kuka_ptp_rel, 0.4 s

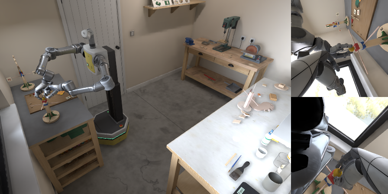R joints 104 9 -88 56 -110 70 -100, 693 194 1116, 3 2 -100, 100 -8 3, 24, tips 15 30 134, 26 70 135, 8 71 135, -11 47 60. L joints 40 84 -54 117 -15 -13 28, 678 313 1194, 92 13 -37, -19 97 -12, 13, tips 16 -31 122, 18 -71 124, 7 -47 80, -11 -44 71. Torso joints 822. Base. Camera 750 1804 2081, -50 -63 -59, -78 62 0

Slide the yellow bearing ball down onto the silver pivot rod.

R: PTP_REL {A1 -0.40, A2 -0.27, A3 -0.29, A4 -0.10, A5 -0.31, A6 -0.33, A7 0.31}
R: GRIP(9.3)
